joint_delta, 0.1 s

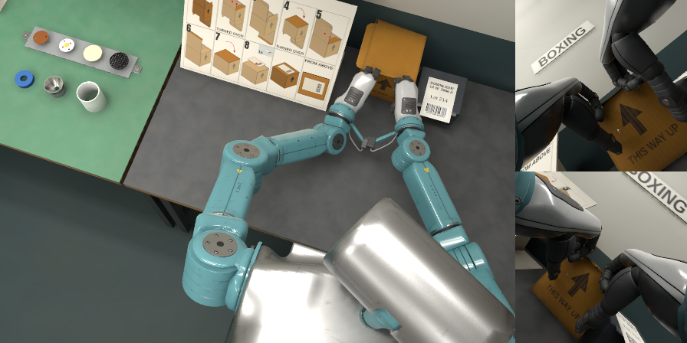R joints 38 -1 -42 60 -55 -24 78, 658 3 920, 68 15 -72, 70 16 70, 33, tips 15 -17 121, 19 30 88, 6 32 88. L joints 55 13 -90 52 109 50 -39, 672 71 930, 86 -18 -47, -46 10 -88, 19, tips 11 7 124, 19 -31 92, 11 -22 82. Torso joints 370. Base. Camera -48 136 2102, 30 10 -95, 32 -95 0

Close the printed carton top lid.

R522487507447489522520502t501500500i500500500m498505503 L506475492438483483547501t500500500i500500501m500499502
